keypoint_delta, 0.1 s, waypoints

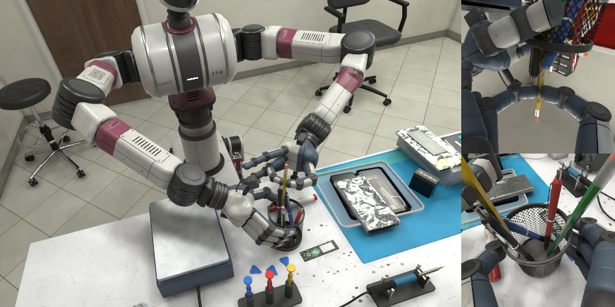R 70 596 442, 88 47 -9, -10 -1 -99, 74, tips 0 -48 145, 23 43 147, 0 44 147, -23 44 147. L 73 517 476, -45 -7 -89, 89 1 -46, 0, tips 0 12 129, 23 -87 141, 0 -6 130, -23 -87 141. Camera 670, -5 66 75, 100 8 0

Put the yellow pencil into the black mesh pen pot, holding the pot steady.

R499501500499499486502500516t500506500i500496500m500497500r500497500 L500502500496501502504501498t500499500i500500500m500504498r500500500
